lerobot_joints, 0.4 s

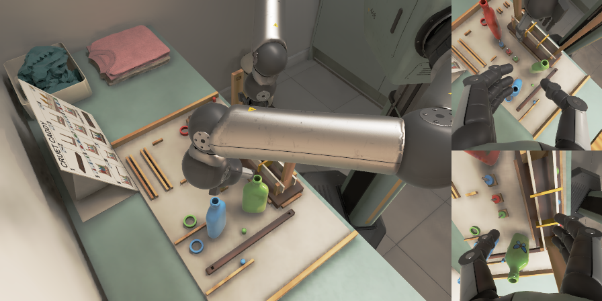R joints 98 -13 -111 81 -70 8 -18, 467 125 183, 6 -3 -100, -92 -38 -4, 94, tips 0 -58 145, 23 54 147, 0 53 147, -23 53 147. L joints 111 51 -119 80 -74 47 103, 544 298 309, -18 -51 -84, -95 30 3, 46, tips 0 33 144, 23 -31 146, 0 -31 146, -23 -32 146. Torso joints 838. Base. Camera 569 718 949, -3 -60 -80, -100 7 -1
{"right_j1.pos": 98.3, "right_j2.pos": -12.5, "right_j3.pos": -111.4, "right_j4.pos": 81.1, "right_j5.pos": -70.2, "right_j6.pos": 8.0, "right_j7.pos": -18.3, "right_grip.pos": 74, "right_thumb_x.pos": 0.0, "right_thumb_y.pos": -58.0, "right_thumb_z.pos": 145.4, "right_index_x.pos": 23.0, "right_index_y.pos": 53.6, "right_index_z.pos": 146.8, "right_middle_x.pos": 0.0, "right_middle_y.pos": 53.5, "right_middle_z.pos": 146.9, "right_ring_x.pos": -23.0, "right_ring_y.pos": 53.4, "right_ring_z.pos": 146.9, "left_j1.pos": 110.9, "left_j2.pos": 50.9, "left_j3.pos": -119.2, "left_j4.pos": 80.2, "left_j5.pos": -73.6, "left_j6.pos": 47.0, "left_j7.pos": 103.3, "left_grip.pos": 37, "left_thumb_x.pos": 0.0, "left_thumb_y.pos": 33.1, "left_thumb_z.pos": 144.3, "left_index_x.pos": 23.0, "left_index_y.pos": -31.3, "left_index_z.pos": 146.4, "left_middle_x.pos": 0.0, "left_middle_y.pos": -31.1, "left_middle_z.pos": 146.2, "left_ring_x.pos": -23.0, "left_ring_y.pos": -31.7, "left_ring_z.pos": 146.5, "t1.pos": 837.9, "forward.pos": 0.0, "left.pos": 0.0, "turn_left.pos": 0.0}

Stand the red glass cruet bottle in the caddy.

{"right_j1.pos": 98.4, "right_j2.pos": -6.1, "right_j3.pos": -109.6, "right_j4.pos": 74.8, "right_j5.pos": -68.1, "right_j6.pos": 10.2, "right_j7.pos": -19.2, "right_grip.pos": 54, "right_thumb_x.pos": 0.0, "right_thumb_y.pos": -46.7, "right_thumb_z.pos": 145.5, "right_index_x.pos": 23.0, "right_index_y.pos": 38.8, "right_index_z.pos": 146.8, "right_middle_x.pos": 0.0, "right_middle_y.pos": 39.1, "right_middle_z.pos": 146.9, "right_ring_x.pos": -23.0, "right_ring_y.pos": 39.2, "right_ring_z.pos": 146.9, "left_j1.pos": 111.0, "left_j2.pos": 50.9, "left_j3.pos": -119.2, "left_j4.pos": 80.3, "left_j5.pos": -73.6, "left_j6.pos": 47.0, "left_j7.pos": 103.3, "left_grip.pos": 37, "left_thumb_x.pos": 0.0, "left_thumb_y.pos": 33.1, "left_thumb_z.pos": 144.3, "left_index_x.pos": 23.0, "left_index_y.pos": -30.7, "left_index_z.pos": 146.4, "left_middle_x.pos": 0.0, "left_middle_y.pos": -31.1, "left_middle_z.pos": 146.2, "left_ring_x.pos": -23.0, "left_ring_y.pos": -31.9, "left_ring_z.pos": 146.5, "t1.pos": 837.8, "forward.pos": 0.0, "left.pos": 0.0, "turn_left.pos": 0.0}
